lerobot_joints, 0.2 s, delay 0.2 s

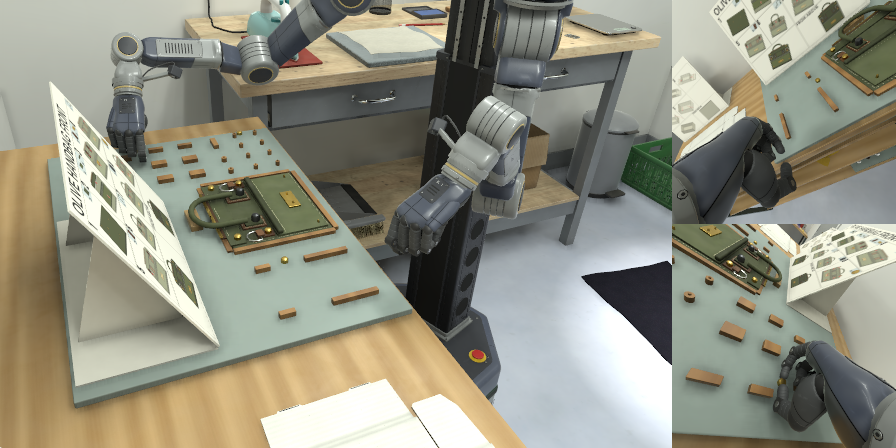R joints 56 53 -44 54 72 -87 -76, 535 -405 9, 2 3 -100, 58 81 4, 1, tips 18 34 106, 22 57 108, 6 44 67, -10 40 59, -21 40 54. L joints 34 14 -10 120 24 -102 -26, 417 271 70, -1 1 -100, -97 26 1, 6, tips 18 -31 107, 18 -62 108, 7 -44 74, -9 -40 66, -21 -39 60. Torso joints 553. Base. Camera 1077 736 640, -60 -58 -55, -72 70 4
{"right_j1.pos": 56.4, "right_j2.pos": 53.3, "right_j3.pos": -44.1, "right_j4.pos": 53.8, "right_j5.pos": 72.0, "right_j6.pos": -86.7, "right_j7.pos": -75.5, "right_grip.pos": 1, "right_thumb_x.pos": 17.6, "right_thumb_y.pos": 34.5, "right_thumb_z.pos": 106.0, "right_index_x.pos": 22.2, "right_index_y.pos": 56.5, "right_index_z.pos": 108.2, "right_middle_x.pos": 6.1, "right_middle_y.pos": 43.7, "right_middle_z.pos": 66.8, "right_ring_x.pos": -9.7, "right_ring_y.pos": 40.1, "right_ring_z.pos": 59.1, "right_little_x.pos": -21.2, "right_little_y.pos": 39.7, "right_little_z.pos": 53.9, "left_j1.pos": 33.7, "left_j2.pos": 13.7, "left_j3.pos": -10.4, "left_j4.pos": 120.2, "left_j5.pos": 24.4, "left_j6.pos": -102.0, "left_j7.pos": -26.0, "left_grip.pos": 7, "left_thumb_x.pos": 17.7, "left_thumb_y.pos": -31.3, "left_thumb_z.pos": 106.6, "left_index_x.pos": 17.8, "left_index_y.pos": -62.0, "left_index_z.pos": 108.2, "left_middle_x.pos": 6.5, "left_middle_y.pos": -43.6, "left_middle_z.pos": 73.8, "left_ring_x.pos": -9.5, "left_ring_y.pos": -40.5, "left_ring_z.pos": 66.0, "left_little_x.pos": -21.5, "left_little_y.pos": -38.9, "left_little_z.pos": 59.5, "t1.pos": 553.3, "forward.pos": 0.0, "left.pos": 0.0, "turn_left.pos": 0.0}

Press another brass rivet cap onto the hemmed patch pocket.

{"right_j1.pos": 58.6, "right_j2.pos": 50.8, "right_j3.pos": -44.4, "right_j4.pos": 63.3, "right_j5.pos": 70.4, "right_j6.pos": -88.7, "right_j7.pos": -69.0, "right_grip.pos": 0, "right_thumb_x.pos": 19.5, "right_thumb_y.pos": 47.4, "right_thumb_z.pos": 98.6, "right_index_x.pos": 21.3, "right_index_y.pos": 43.5, "right_index_z.pos": 100.0, "right_middle_x.pos": 6.2, "right_middle_y.pos": 44.3, "right_middle_z.pos": 63.1, "right_ring_x.pos": -10.2, "right_ring_y.pos": 41.5, "right_ring_z.pos": 56.8, "right_little_x.pos": -21.2, "right_little_y.pos": 40.8, "right_little_z.pos": 52.0, "left_j1.pos": 33.7, "left_j2.pos": 13.7, "left_j3.pos": -10.4, "left_j4.pos": 120.3, "left_j5.pos": 24.4, "left_j6.pos": -102.0, "left_j7.pos": -26.0, "left_grip.pos": 7, "left_thumb_x.pos": 17.7, "left_thumb_y.pos": -31.5, "left_thumb_z.pos": 106.7, "left_index_x.pos": 18.4, "left_index_y.pos": -61.1, "left_index_z.pos": 108.3, "left_middle_x.pos": 6.5, "left_middle_y.pos": -43.9, "left_middle_z.pos": 73.0, "left_ring_x.pos": -9.5, "left_ring_y.pos": -40.1, "left_ring_z.pos": 65.3, "left_little_x.pos": -21.1, "left_little_y.pos": -39.1, "left_little_z.pos": 59.0, "t1.pos": 553.3, "forward.pos": -0.1, "left.pos": 0.0, "turn_left.pos": 0.0}
